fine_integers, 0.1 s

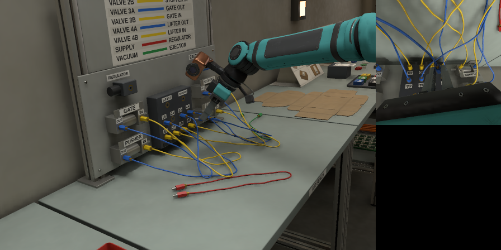R 783 286 138, 32 51 -80, -85 53 1, 14. Camera -236 702 472, 90 -31 -31, -35 -93 -7
78274,28566,13798,-12256,22298,4207,1376

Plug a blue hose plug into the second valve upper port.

81774,32446,13568,-8552,23490,2941,0
